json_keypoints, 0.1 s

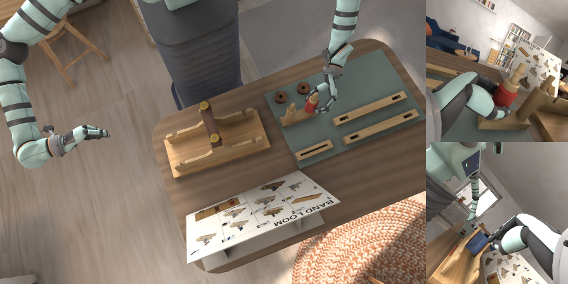R 381 -393 251, 5 71 -71, 5 70 71, 0, tips 10 38 102, 19 38 104, 3 43 107. L 484 267 81, 17 -92 -34, -98 -18 0, 33, tips 13 -16 104, 18 -61 105, 3 -61 105. Base. Camera 822 -115 1117, -32 2 -95, 36 93 -10
{"right": {"points": [375.1, -477.2, 336.2, 380.9, -399.6, 244.4, 382.0, -385.5, 258.5], "thumb": [9.8, 38.2, 101.5], "index": [19.3, 38.5, 104.3], "middle": [3.2, 43.3, 106.6]}, "left": {"points": [463.7, 377.4, 122.4, 458.0, 261.8, 81.2, 510.0, 271.3, 81.2], "thumb": [12.8, -15.5, 104.4], "index": [17.8, -60.6, 105.1], "middle": [3.5, -61.4, 105.0]}, "base": [0.0, 0.0, 0.000]}

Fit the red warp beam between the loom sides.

{"right": {"points": [375.0, -477.2, 336.3, 380.9, -399.6, 244.3, 381.9, -385.5, 258.5], "thumb": [9.9, 37.4, 102.4], "index": [20.1, 41.2, 104.9], "middle": [3.7, 41.3, 104.8]}, "left": {"points": [463.5, 377.8, 125.9, 465.3, 263.5, 84.8, 502.5, 270.4, 84.8], "thumb": [13.7, -27.2, 102.4], "index": [17.6, -52.9, 103.5], "middle": [3.6, -56.8, 104.0]}, "base": [-0.2, -0.1, 0.000]}
